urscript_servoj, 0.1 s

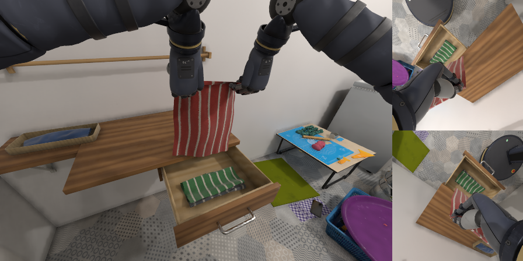R joints 117 33 -79 81 97 -96 -149, 614 -144 1090, 83 32 -46, -43 -16 -89, 0, tips 13 40 124, 21 49 125, 4 49 126, -13 48 122, -28 49 109. L joints 132 15 -93 84 102 -98 -100, 544 56 1103, 88 20 -42, 41 9 91, 0, tips 14 -42 124, 22 -49 125, 3 -47 126, -12 -47 121, -28 -49 110. Torso joints 488. Base. Head 0 33. Camera 140 0 1219, 84 0 -54, 0 -100 0
servoj([2.0469, 0.5737, -1.3822, 1.4170, 1.6879, -1.6765, -2.6074]) # right
rq_move(255) # right
set_thumb([0.013, 0.040, 0.124]) # right
set_index([0.021, 0.049, 0.125]) # right
set_middle([0.004, 0.049, 0.126]) # right
set_ring([-0.013, 0.048, 0.122]) # right
set_little([-0.028, 0.049, 0.109]) # right
servoj([2.3106, 0.2664, -1.6273, 1.4645, 1.7825, -1.7094, -1.7488]) # left
rq_move(255) # left
set_thumb([0.014, -0.042, 0.124]) # left
set_index([0.022, -0.049, 0.125]) # left
set_middle([0.003, -0.047, 0.126]) # left
set_ring([-0.012, -0.047, 0.121]) # left
set_little([-0.028, -0.049, 0.110]) # left
set_torso([0.488])
set_base([0.000, 0.000, 0.0000])
set_head([0.0011, 0.5751])

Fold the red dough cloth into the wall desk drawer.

servoj([2.0241, 0.5602, -1.3893, 1.3878, 1.7044, -1.6999, -2.6397]) # right
set_thumb([0.020, 0.076, 0.105]) # right
set_index([0.019, 0.029, 0.115]) # right
set_middle([0.005, 0.037, 0.120]) # right
set_ring([-0.012, 0.048, 0.122]) # right
set_little([-0.028, 0.050, 0.109]) # right
servoj([2.2793, 0.2537, -1.6344, 1.4459, 1.8244, -1.7158, -1.7236]) # left
set_thumb([0.020, -0.076, 0.105]) # left
set_index([0.018, -0.029, 0.115]) # left
set_middle([0.005, -0.037, 0.119]) # left
set_ring([-0.012, -0.048, 0.121]) # left
set_base([0.000, 0.000, -0.0001])
